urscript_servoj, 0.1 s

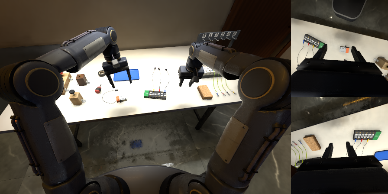R joints -20 28 -22 81 -12 64 6, 546 -239 161, 16 -2 -99, 5 100 -1, 43. L joints -17 36 -1 65 -8 90 32, 517 107 204, -14 -16 -98, -25 96 -12, 80. Torso joints 422. Camera 51 -2 632, 65 -2 -76, -3 -100 0
servoj([-0.3542, 0.4870, -0.3898, 1.4139, -0.2075, 1.1140, 0.1133]) # right
rq_move(156) # right
servoj([-0.2916, 0.6303, -0.0153, 1.1257, -0.1338, 1.5754, 0.5607]) # left
rq_move(70) # left
set_torso([0.422])

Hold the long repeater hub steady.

servoj([-0.3956, 0.5407, -0.3904, 1.4543, -0.2245, 0.9577, 0.2067]) # right
rq_move(213) # right
servoj([-0.2691, 0.7201, -0.0125, 1.0395, -0.0367, 1.5974, 0.6663]) # left
